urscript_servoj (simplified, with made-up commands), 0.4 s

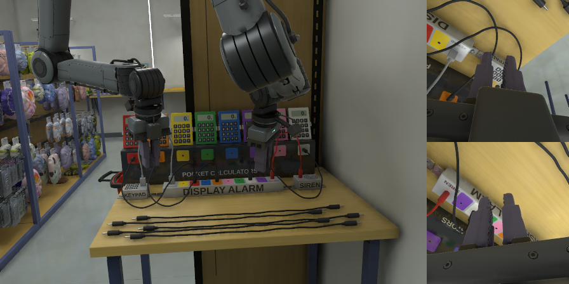R joints 5 23 -33 93 -54 -56 -19, 379 -112 913, 15 22 -96, -94 -28 -21, 16. L joints -6 26 -64 113 -26 -96 -7, 143 68 939, 7 17 -98, -98 17 -4, 16. Torso joints 669. Base. Camera -306 -734 1185, 62 75 -22, 76 -65 -4
right: servoj([0.0882, 0.4037, -0.5681, 1.6214, -0.9443, -0.9756, -0.3288])
right: rq_move(210)
left: servoj([-0.1077, 0.4489, -1.1257, 1.9770, -0.4467, -1.6691, -0.1251])
left: rq_move(210)
set_torso([0.669])
set_base([0.000, 0.000, 0.0000])

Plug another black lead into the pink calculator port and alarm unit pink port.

right: servoj([0.1673, 0.5052, -0.7162, 1.6425, -0.8365, -1.0927, -0.4748])
left: servoj([-0.1540, 0.3799, -1.1014, 1.9215, -0.3222, -1.6723, 0.0241])
set_base([0.000, 0.000, -0.0001])
